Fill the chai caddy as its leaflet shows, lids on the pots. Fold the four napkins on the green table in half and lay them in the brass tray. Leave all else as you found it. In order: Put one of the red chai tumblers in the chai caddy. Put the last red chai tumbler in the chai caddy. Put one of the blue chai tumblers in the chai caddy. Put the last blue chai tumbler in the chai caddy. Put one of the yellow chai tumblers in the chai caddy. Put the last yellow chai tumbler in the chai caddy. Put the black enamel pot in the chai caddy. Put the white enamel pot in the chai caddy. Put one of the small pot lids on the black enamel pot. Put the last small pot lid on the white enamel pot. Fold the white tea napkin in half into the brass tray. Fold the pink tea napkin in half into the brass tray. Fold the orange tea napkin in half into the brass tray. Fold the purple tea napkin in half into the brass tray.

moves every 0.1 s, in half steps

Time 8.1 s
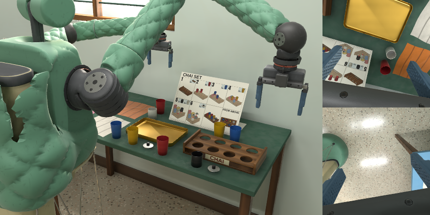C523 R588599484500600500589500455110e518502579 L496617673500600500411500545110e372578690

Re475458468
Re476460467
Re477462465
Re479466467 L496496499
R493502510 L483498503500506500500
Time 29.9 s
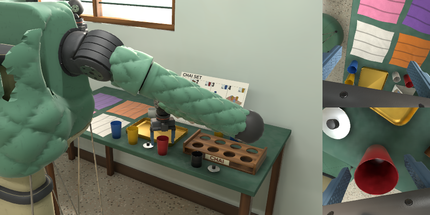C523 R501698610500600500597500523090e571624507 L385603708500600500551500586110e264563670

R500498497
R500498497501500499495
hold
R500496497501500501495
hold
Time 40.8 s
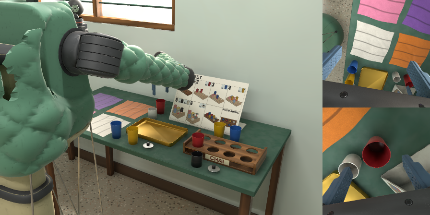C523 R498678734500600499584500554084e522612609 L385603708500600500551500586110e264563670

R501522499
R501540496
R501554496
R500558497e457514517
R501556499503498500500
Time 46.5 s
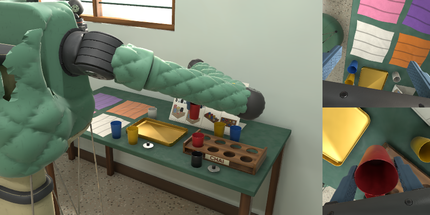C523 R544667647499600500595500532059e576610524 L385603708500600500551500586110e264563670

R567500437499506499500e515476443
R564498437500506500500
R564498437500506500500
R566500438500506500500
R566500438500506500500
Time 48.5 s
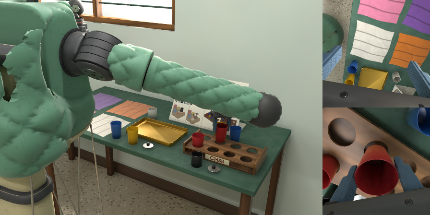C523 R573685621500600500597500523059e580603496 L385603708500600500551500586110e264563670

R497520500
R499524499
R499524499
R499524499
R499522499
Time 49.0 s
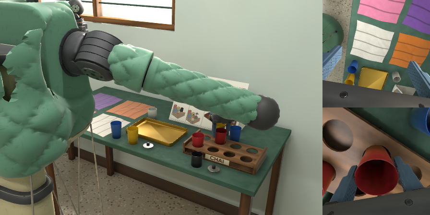C523 R573693621500600500598500522059e579606497 L385603708500600500551500586110e264563670

R499516499
R499510499
hold
hold
hold
R499498499500500500525
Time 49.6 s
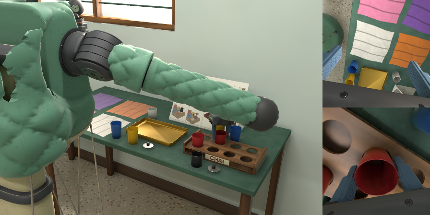C523 R573695621500600501598500522059e578608498 L385603708500600500551500586110e264563670

hold
hold
hold
hold
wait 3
R499480499
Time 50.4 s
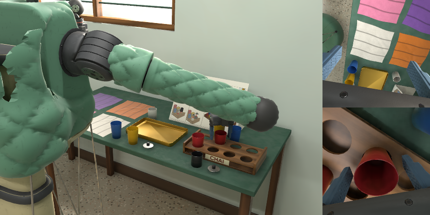C523 R573695621500600500598500522084e578608498 L385603708500600500551500586110e264563670

R499462499
R501438499
R503422500
R516418512
R532432527
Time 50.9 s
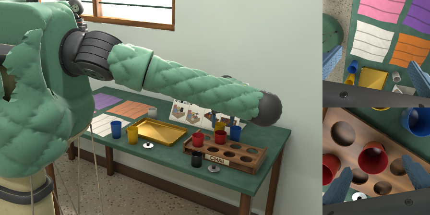C523 R576678623500600501598500522084e580602497 L385603708500600500551500586110e264563670

R553462543e502500557
R564490554499498499500
R569506555
R564508551500500500500
R550504538
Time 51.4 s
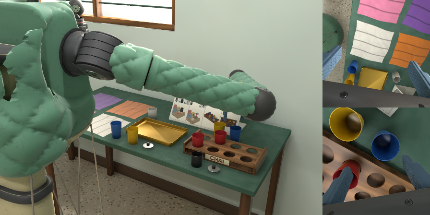C523 R593677637499600500597501523084e579604510 L385603708500600500551500586110e264563670

R535500524
R516500509
hold
hold
hold
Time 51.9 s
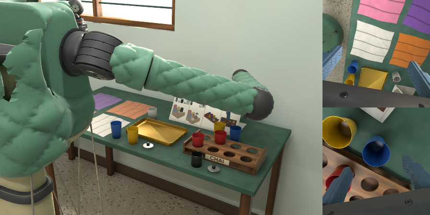C523 R596677639500600500597500523084e579605514 L385603708500600500551500586110e264563670

R499510499
R500524500
R497542500
R497556500
R499562499
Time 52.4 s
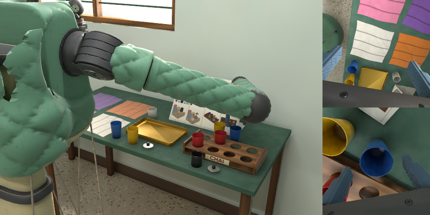C523 R596688639500600500597500523084e577609515 L385603708500600500551500586110e264563670

R500558500
R499548499e490520526
R497528500
R500512500
hold
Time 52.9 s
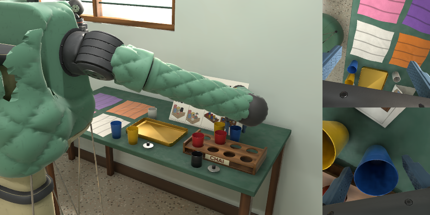C523 R596698640500600500597500523084e576612517 L385603708500600500551500586110e264563670

hold
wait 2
R499496499500500500495
hold
hold
R500496497500500500495
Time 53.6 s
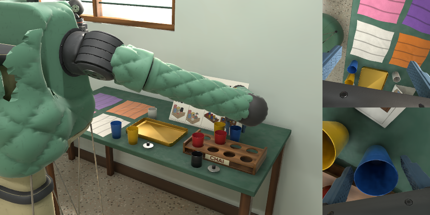C523 R596698640500600500597500523074e576612518 L385603708500600500551500586110e264563670

hold
R499496499501500499495
hold
R499498499500500500495
hold
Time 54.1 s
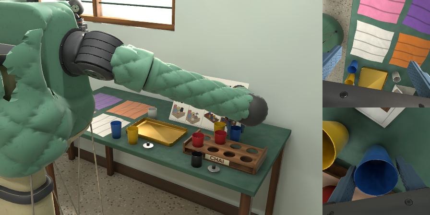C523 R596698640500600500597500523064e576612517 L385603708500600500551500586110e264563670

R499496499500500500495
hold
R500496497500500500495
hold
R499496499500500500495
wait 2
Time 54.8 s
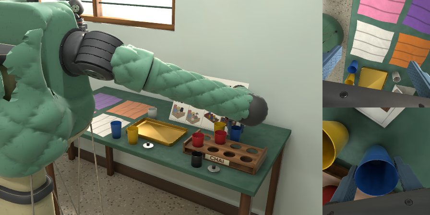C523 R596698640500600500597500523059e576612517 L385603708500600500551500586110e264563670

hold
R499482499
R499464499
R500442497
R497426497
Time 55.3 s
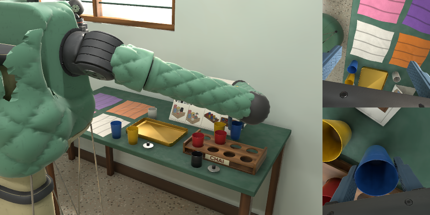C523 R596689640500600500597500523059e577610516 L385603708500600500551500586110e264563670

R497412497
R497412494
R494412483
R487426467
R481452441e510472457
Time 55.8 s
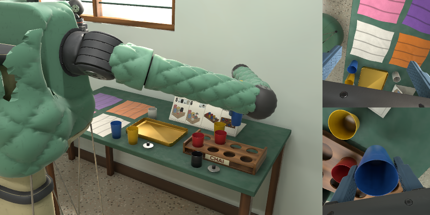C523 R594668635501600500597499523059e580602510 L385603708500600500551500586110e264563670

R473478423
R470494415
R470498412
R470498415
R470498415
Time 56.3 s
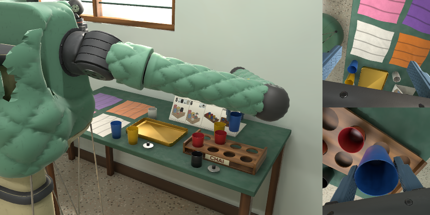C523 R587667612501600500597499523059e581594489 L385603708500600500551500586110e264563670

R470498415
R470500418
R470512418
R475528430
R484552455
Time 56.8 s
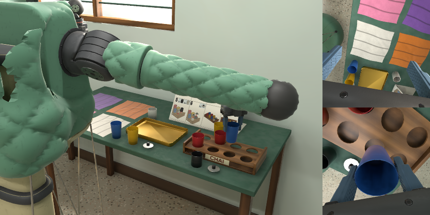C523 R580672592500600500597500523059e580585470 L385603708500600500551500586110e264563670

R491566481
R497558497
R499540499
R499516499
R497502497
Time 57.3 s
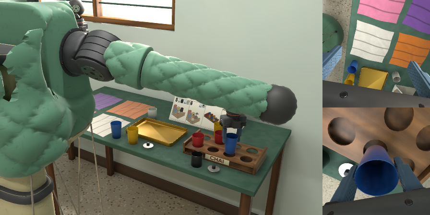C523 R580684591500600500597500523059e579588471 L385603708500600500551500586110e265563670

Re503502511
hold
hold
R496502502
R494508503501500501500
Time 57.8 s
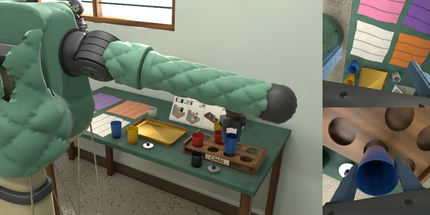C523 R579684591500600500597500523059e579588471 L385603708500600500551500586110e265563670

R494514503
R496518502
R497522500
R499526499
R499524499
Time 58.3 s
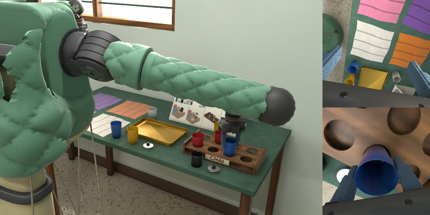C523 R579691592499600500597500523059e579591473 L385603708500600500551500586110e264563670

R499522499
R499516499
R497512500
hold
hold
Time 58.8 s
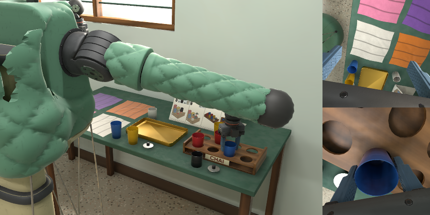C523 R579695592499600501597500523059e579593474 L385603708500600500551500586110e264563670

hold
hold
hold
R497496497
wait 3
R497496500500500500526
hold
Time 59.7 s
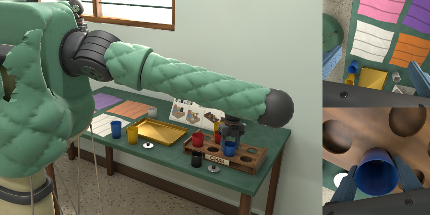C523 R579695592499600500597500523067e579593474 L385603708500600500551500586110e264563670

hold
R499496499
hold
hold
R499480499
R499458499
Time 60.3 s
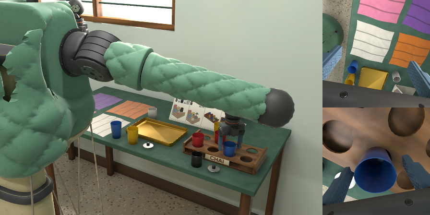C523 R579693592499600501597500523085e579592473 L385603708500600500551500586110e264563670

R497432497
R493412499
R485400505
R469408513
R443438523500498500500
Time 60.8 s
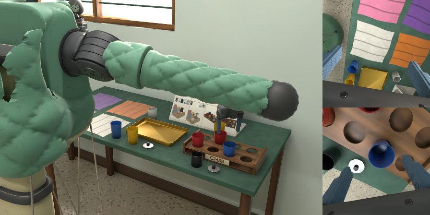C523 R575671594500600501597500523085e580585470 L385603708500600500551500586110e264563670

R416472534
R402494541499498499500e506540558
R402502540
R402504541500498500500
R400504538
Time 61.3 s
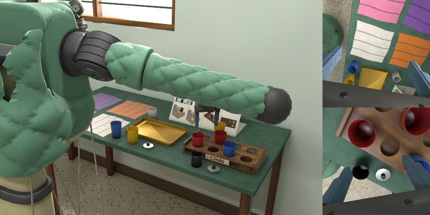C523 R550670604500600500597500525085e581593482 L385603708500600500551500586110e265563670

R402502538500498500500
R400504538
R401504539500498500500
R402504541e489550583
R402504541500498500500e485548590
